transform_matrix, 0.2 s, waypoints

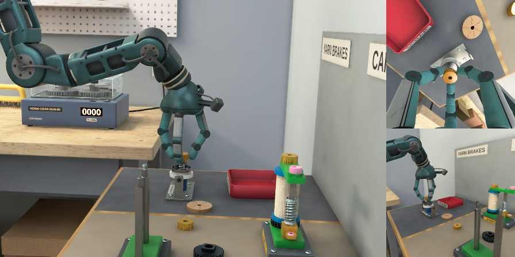R 473 -187 88, -1 0 -100, -100 -2 1, 31, tips 0 -24 153, 20 12 152, -21 12 152. Camera 105 -1197 365, 36 91 -20, 93 -36 3
matrix: 0.017 -1.000 -0.006 0.473 -1.000 -0.017 0.000 -0.187 0.000 0.006 -1.000 0.088; gripper: 0.031; thumb: 0.000 -0.024 0.153; index: 0.020 0.012 0.152; middle: -0.021 0.012 0.152

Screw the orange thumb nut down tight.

matrix: 0.492 -0.871 -0.005 0.473 -0.871 -0.492 -0.003 -0.188 0.000 0.006 -1.000 0.088; gripper: 0.035; thumb: 0.000 -0.026 0.153; index: 0.022 0.013 0.152; middle: -0.023 0.013 0.152
